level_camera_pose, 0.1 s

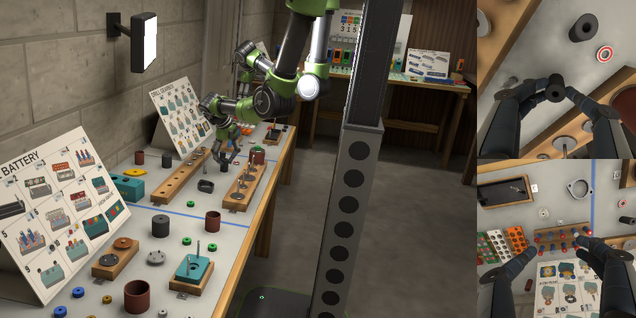R 67 439 1849, -1 100 0, -29 0 -96, 60, tips 0 -39 145, 12 38 147, -12 38 147. L -4 603 1526, 0 100 0, 92 0 40, 23, tips 0 20 145, 12 -20 146, -12 -19 146. Base. Camera 648, 3 36 93, 100 -8 0
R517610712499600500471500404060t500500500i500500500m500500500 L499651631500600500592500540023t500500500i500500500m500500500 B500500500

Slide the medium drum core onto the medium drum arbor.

Rt500501500 L499651631500600500592500540008t500488496i500509497m500511497
